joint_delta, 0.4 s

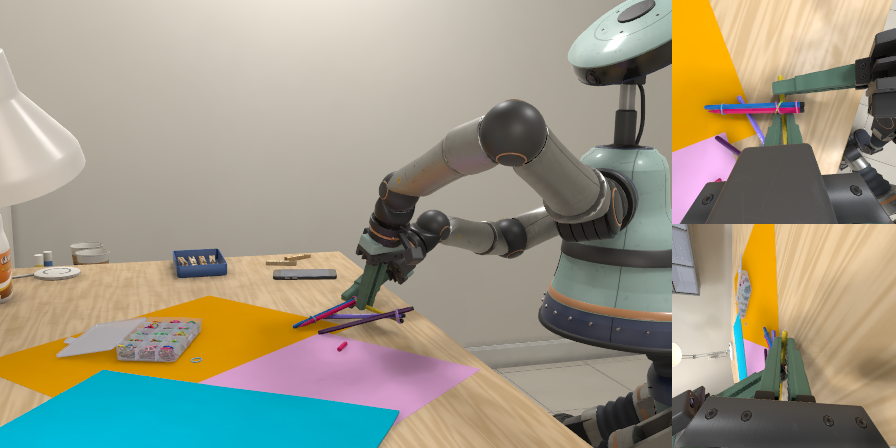R joints 60 -13 -71 76 -144 47 108, 452 300 29, 38 78 -50, -18 -47 -86, 7. L joints -12 119 2 124 103 -44 15, 409 323 34, 36 -15 -92, -38 -93 1, 6. Torso joints 131. Camera -229 1531 417, 49 -85 -17, -87 -50 0

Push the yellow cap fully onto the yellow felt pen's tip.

R500495498507528495487493 L496498504499482525511494
